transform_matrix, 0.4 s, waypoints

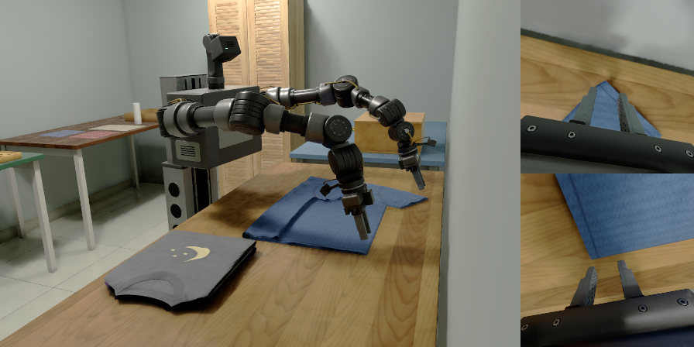R 736 -243 55, 27 5 -96, -19 98 0, 33. L 757 267 55, 37 7 -93, 19 -98 0, 33. Base. Camera 1123 -1311 527, -54 80 -26, 83 55 -4
right matrix: -0.944 -0.192 0.269 0.736 -0.185 0.981 0.053 -0.243 -0.274 0.001 -0.962 0.055; gripper: 0.033
left matrix: 0.910 0.186 0.371 0.757 0.172 -0.983 0.071 0.267 0.378 -0.001 -0.926 0.055; gripper: 0.033
base: 0.000 0.000 0.000

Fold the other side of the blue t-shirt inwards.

right matrix: -0.943 -0.184 0.276 0.745 -0.178 0.983 0.048 -0.242 -0.280 -0.004 -0.960 0.017
left matrix: 0.912 0.186 0.366 0.763 0.175 -0.983 0.065 0.263 0.372 0.005 -0.928 0.017
